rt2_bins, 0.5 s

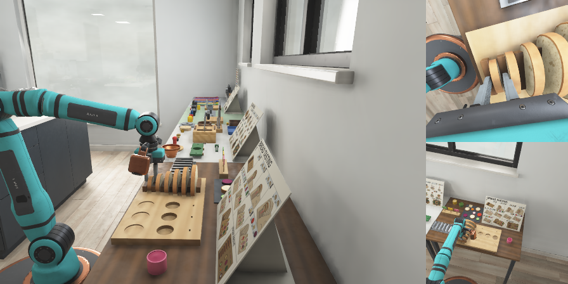R 464 -110 62, 0 0 -100, 93 -36 0, 26. Base. Camera 318 -1196 520, 34 90 -27, 94 -35 1

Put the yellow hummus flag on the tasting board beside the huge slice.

0 129 128 169 128 128 128 195 128 128 128
